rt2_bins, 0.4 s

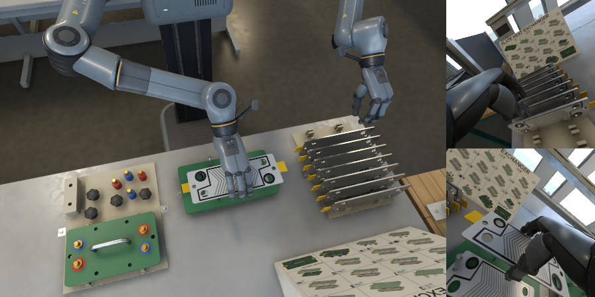R 652 21 135, 14 5 -99, 99 -1 14, 84, tips 17 -4 123, 28 98 125, 6 95 125, -17 97 121. L 561 406 174, 20 -13 -97, -97 -15 -18, 17, tips 17 -30 124, 25 -63 125, 6 -63 124, -13 -40 67. Base. Camera 942 -108 803, -50 14 -86, 24 97 2

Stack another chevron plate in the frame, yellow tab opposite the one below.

0 128 126 127 127 127 128 70 128 128 128 128 128 128 128 128 128 128 128 128 127 148 93 154 143 106 210 128 128 128 128 128 128 128 128 128 128 128 128 128 128 128
